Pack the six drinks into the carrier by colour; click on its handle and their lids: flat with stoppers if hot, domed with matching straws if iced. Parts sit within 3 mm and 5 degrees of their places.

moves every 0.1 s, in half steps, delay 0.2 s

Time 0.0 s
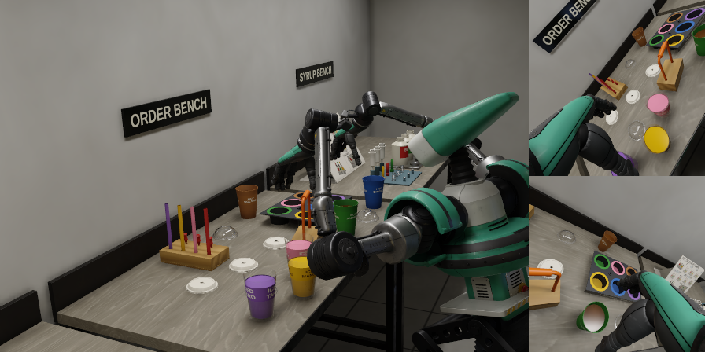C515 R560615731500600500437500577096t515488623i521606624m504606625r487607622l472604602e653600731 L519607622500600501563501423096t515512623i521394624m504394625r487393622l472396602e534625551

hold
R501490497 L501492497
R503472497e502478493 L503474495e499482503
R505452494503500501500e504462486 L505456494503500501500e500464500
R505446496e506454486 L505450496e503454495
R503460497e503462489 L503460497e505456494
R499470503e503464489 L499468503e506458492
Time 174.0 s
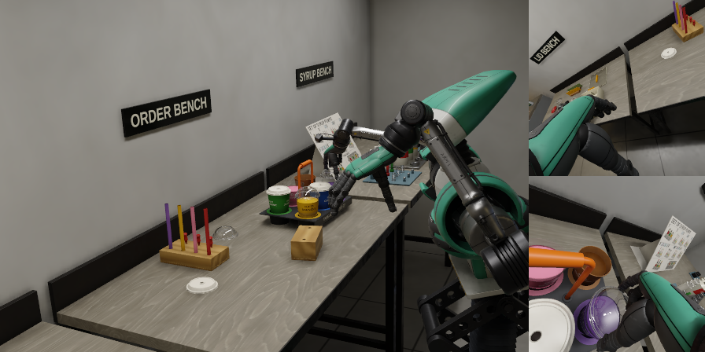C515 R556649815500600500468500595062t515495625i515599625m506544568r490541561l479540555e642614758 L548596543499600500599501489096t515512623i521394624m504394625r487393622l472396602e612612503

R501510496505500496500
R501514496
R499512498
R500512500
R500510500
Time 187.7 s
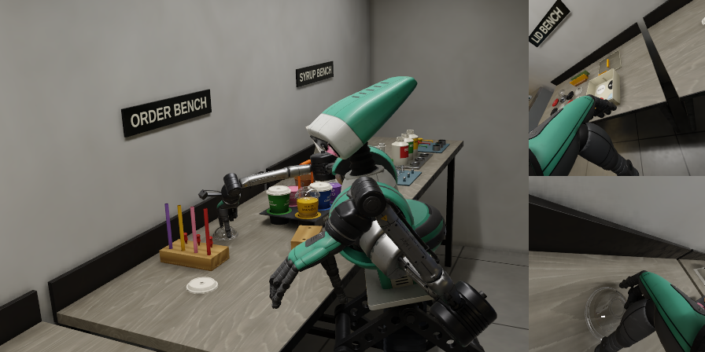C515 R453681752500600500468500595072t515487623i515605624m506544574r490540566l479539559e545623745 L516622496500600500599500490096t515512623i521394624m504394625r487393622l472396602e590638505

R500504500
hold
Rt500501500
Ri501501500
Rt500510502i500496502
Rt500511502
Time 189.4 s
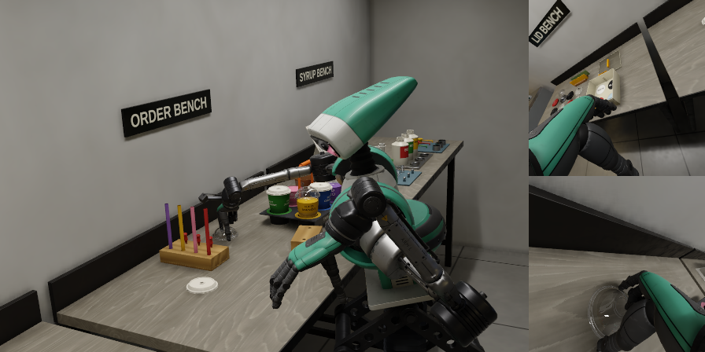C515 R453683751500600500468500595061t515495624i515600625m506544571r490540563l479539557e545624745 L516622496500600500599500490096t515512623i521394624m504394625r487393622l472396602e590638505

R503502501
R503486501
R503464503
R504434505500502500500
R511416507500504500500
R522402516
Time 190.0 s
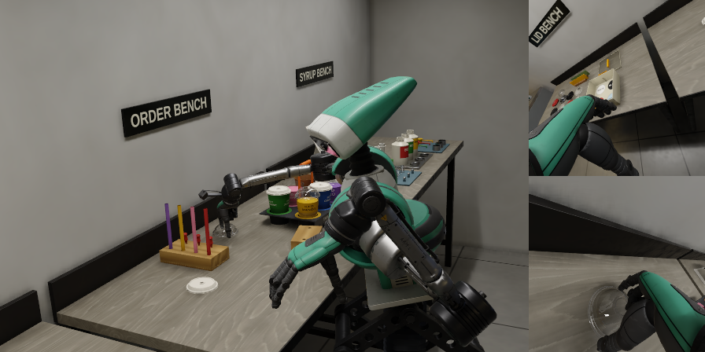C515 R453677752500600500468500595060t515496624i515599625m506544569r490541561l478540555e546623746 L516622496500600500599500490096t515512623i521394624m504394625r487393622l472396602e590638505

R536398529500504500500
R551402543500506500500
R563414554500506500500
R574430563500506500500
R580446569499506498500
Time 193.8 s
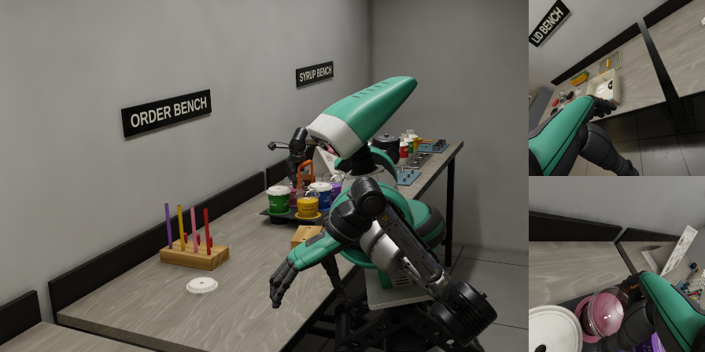C515 R516653807500600500485500599061t515495624i515600625m506544569r490541561l478540555e597611743 L516622496500600500599500490096t515512623i521394624m504394625r487393622l472396602e590638505

hold
Rt500504501i500497501
Rt501500500i499500500
Rt500499500i500501500
Rt500498500i500501500
Rt500498500i501502500
Rt500497500i500503500
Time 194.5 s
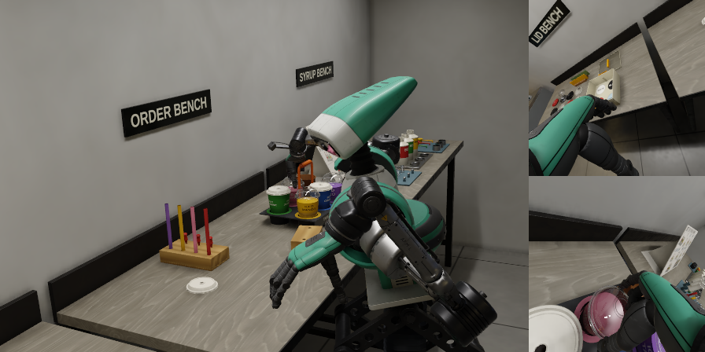C515 R516653807500600500485500599063t514494624i515601624m506544569r490541561l478540555e597611743 L516622496500600500599500490096t515512623i521394624m504394625r487393622l472396602e590638505

Rt500494499i500506499m500500502r500500502l500500501
Rt501495499i500503499m500500504l500500502
Rm500500504
Rm500500503r500500502l500500502
Ri500502499m500500502r500500502
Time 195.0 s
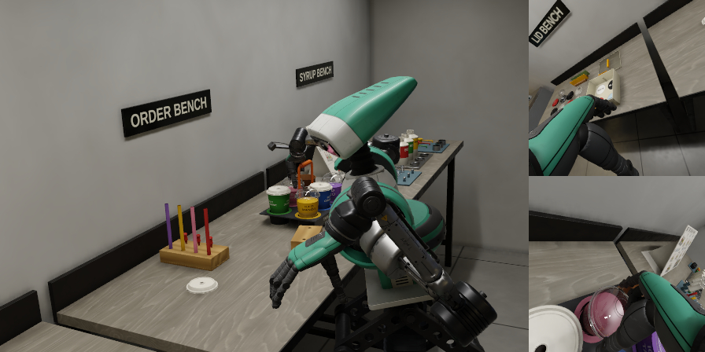C515 R516653807500600500485500599072t514488623i515605624m506543571r490541562l478540557e597611743 L516622496500600500599500490096t515512623i521394624m504394625r487393622l472396602e590638505

Ri500503499
Rt500501500r500500502
Rm500500501l501499501
Rr500499501
Rm500500501
hold
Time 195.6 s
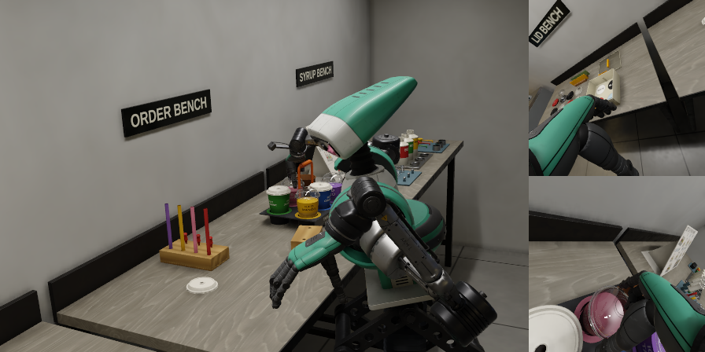C515 R516653807500600500485500599071t515488623i515604624m505544575r490540566l479539559e597611743 L516622496500600500599500490096t515512623i521394624m504394625r487393622l472396602e590638505

hold
Rm499501501
hold
hold
hold
hold
hold
Rm501500500
hold
hold
hold
hold
hold
hold
Rm500499500
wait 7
Rm499501500
hold
hold
hold
hold
hold
Rm501500501
hold
hold
hold
hold
R500504500
R500508500
R500516500m500500501
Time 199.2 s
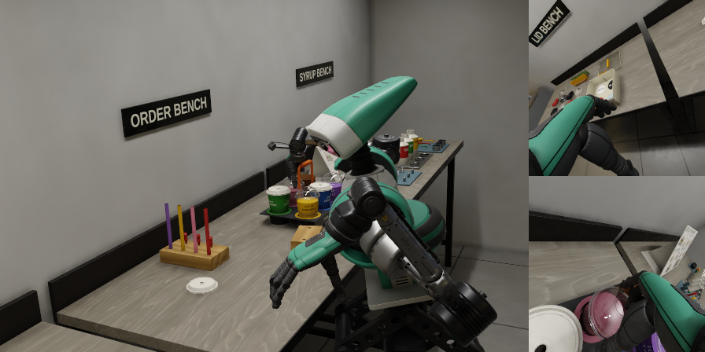C515 R516653807500600500485500599071t515488623i515604624m506544574r490540566l479539559e597611743 L516622496500600500599500490096t515512623i521394624m504394625r487393622l472396602e590638505

R500524500
R500532500
R500538500m499499502e502508499
R500544500
R499548498
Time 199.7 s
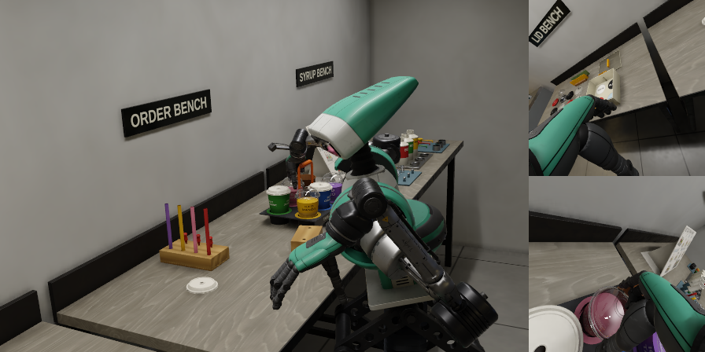C515 R516654807499600502485498599071t515488623i515604624m507544572r490540566l479539559e597611743 L516622495500600501599500490096t515512623i521394624m504394625r487393622l472396602e590638505

R501548497m500500505
R501548496
hold
Rm500499508
R498508507500500500500t500504502i500497501 L497496509
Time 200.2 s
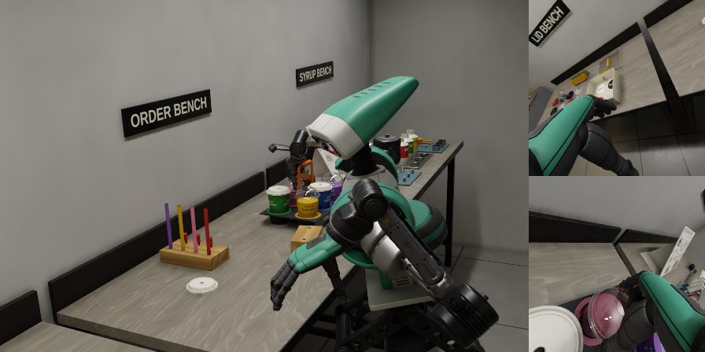C515 R516655808499600503485497599071t515488623i515604624m506545569r490540566l479539559e597611743 L516622495500600501599500490096t515512623i521394624m504394625r487393622l472396602e590638505

Rm500499509
R497510509498500501500m500499508
Rm500499508
Rm500500507
R501514502m500501506
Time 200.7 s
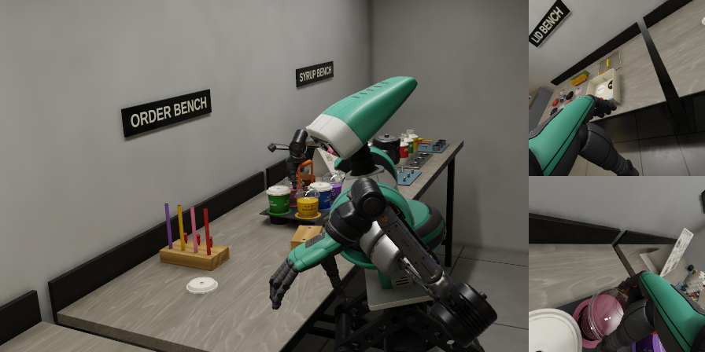C515 R516654808499600504485496599066t515490624i515601625m506542574r490540566l479539559e597611743 L516622496500600501599500490096t515512623i521394624m504394625r487393622l472396602e590638505

R501512502m500502504
R501510502
R501508502m499502502
hold
R500506500m499501501
R500504500m500501501
R500502500m500501500
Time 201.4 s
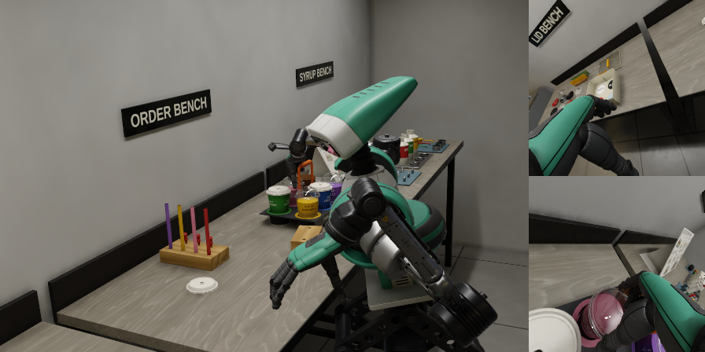C515 R516653808499600503485497599065t515492624i515601625m506543577r490540566l479539559e597611743 L516622496500600501599500490096t515512623i521394624m504394625r487393622l472396602e590638505

Rt500499500i500501500
R500520500497500499500t500496499i500505499m500500501
R501544496494500500500m500500499
R502546493493500498500
R501532497493500498500
R500520500m500500504
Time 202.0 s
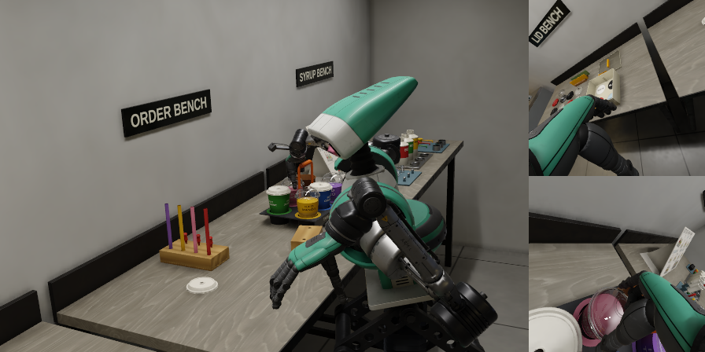C515 R516654807498600503485497599070t515489623i515604624m506543571r490540566l479539559e597611743 L516622495499600501599501490096t515512623i521394624m504394625r487393622l472396602e590638505

R500510500m500499506
R500502500
R500494500e500504500
R500494500m500501504e500506500
hold
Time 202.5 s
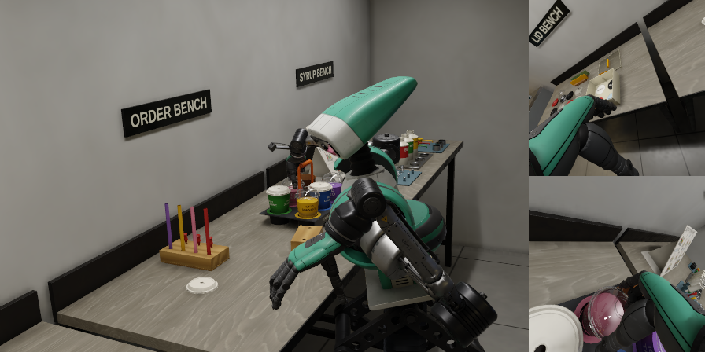C515 R516654807500600501485499599070t515488623i515604624m506543574r490540566l479539559e597610743 L516622496500600500599500490096t515512623i521394624m504394625r487393622l472396602e590638505

R500498500m500500498
Rm500500498
Rm500500497
R500494500
R500476500
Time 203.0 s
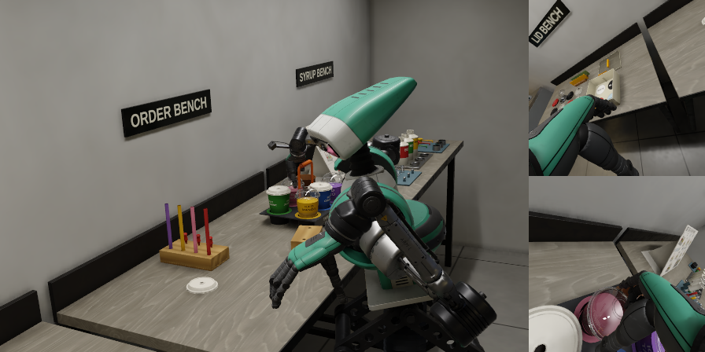C515 R516653807500600500485500599071t515488623i515604624m506543576r490540566l479539559e597611743 L516622496500600500599500490096t515512623i521394624m504394625r487393622l472396602e590638505

R497452499
R494428494500496500500
R486414483500490500500
R469414459500486500500e480502508
R449426436500482500500e470504511
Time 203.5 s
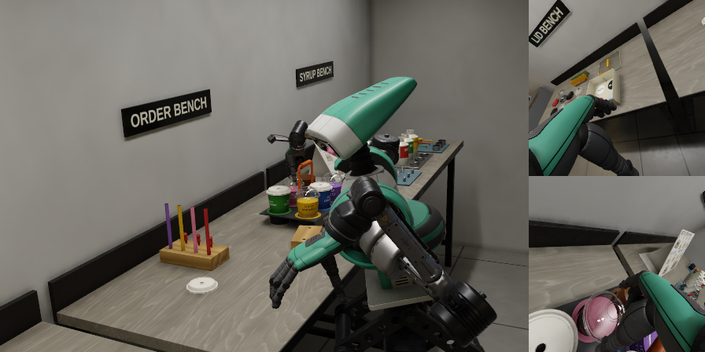C515 R516644807500600500484500599071t515488623i515604624m506544574r490540566l479539559e596611744 L516622496500600500599500490096t515512623i521394624m504394625r487393622l472396602e590638505

R435444420500480500500e464506513
R430462411499478498500
R427474405499480498500
R426486404497480499500
R426492404498480501500
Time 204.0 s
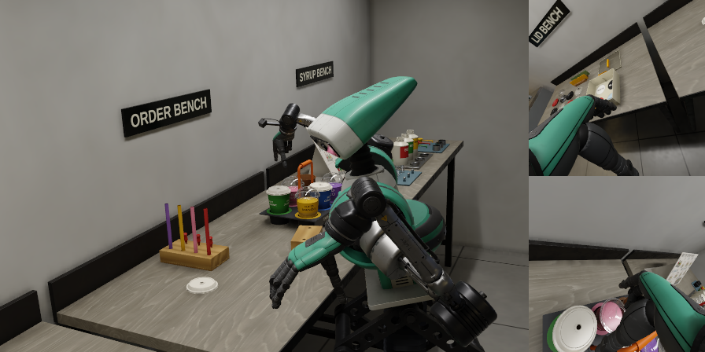C515 R502627789500600500467500595071t515488623i515604624m506544574r490540566l479539559e587611747 L516622496500600500599500490096t515512623i521394624m504394625r487393622l472396602e590638505

R428496403498480501500
R428498403500480500500
R430500402500480500500
R431498400500480500500
R435498397498478501500
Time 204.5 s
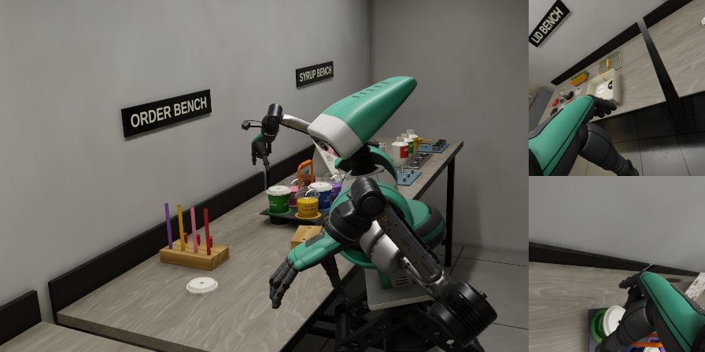C515 R486625766500600500453500588071t515488623i515604624m506544574r490540566l479539559e576611749 L516622496500600500599500490096t515512623i521394624m504394625r487393622l472396602e590638505

R440500395498480501500
R444500394500480500500e429500495
R445500391500480500500e426496490
R447498391500480500500
R453500389498480501500
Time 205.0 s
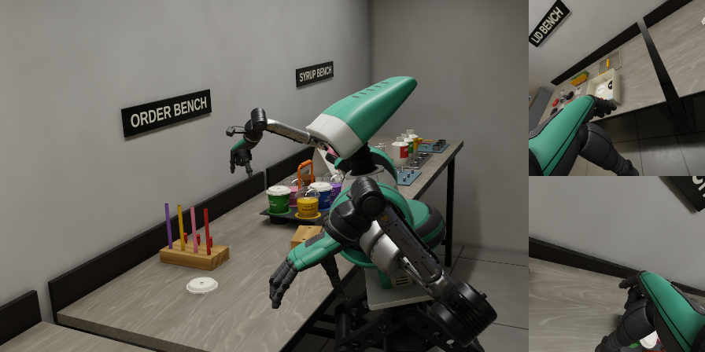C515 R469625738500600500437500578071t515488623i515604624m506544574r490540566l479539559e555612748 L516622496500600500599500490096t515512623i521394624m504394625r487393622l472396602e590638505

R457498388498480501500
R460498385500478500500
R462498384500478500500
R466500383500480500500
R470502384498480501500e433484458
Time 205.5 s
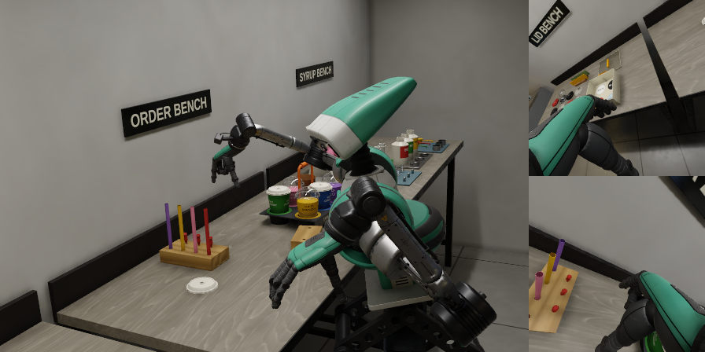C515 R458625709500600500424500565071t515488623i515604624m506544574r490540566l479539559e535612742 L516622496500600500599500490096t515512623i521394624m504394625r487393622l472396602e590638505

R472504383499480503500e438480456
R474504382499480503500e444470455
R477518384500480500500e445472450
R476528388500480500500
R478546394500480500500
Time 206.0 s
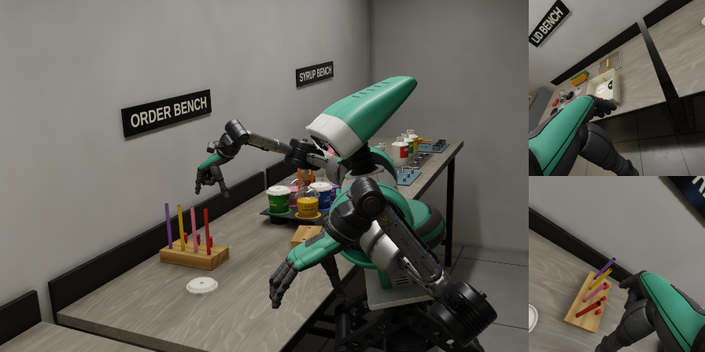C515 R450626680500600500414500551071t515488623i515604624m506544574r490540566l479539559e519607730 L516622496500600500599500490096t515512623i521394624m504394625r487393622l472396602e590638505

R479560400498480501500
R481576412498480501500
R484590428498480501500
R489602445498480501500
R493610458499480503500
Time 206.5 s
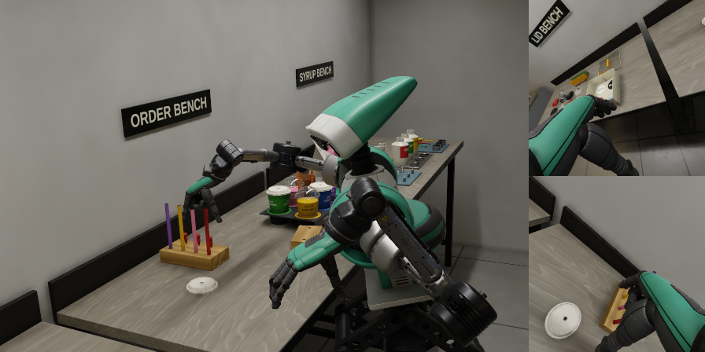C515 R445640654501600500407501536071t515488623i515604624m506544574r490540566l479539559e508611719 L516622496500600500599500490096t515512623i521394624m504394625r487393622l472396602e590638505

R496608474501482502500
R498598486500484500500
R498580494498490501500
R499560498
R500532500
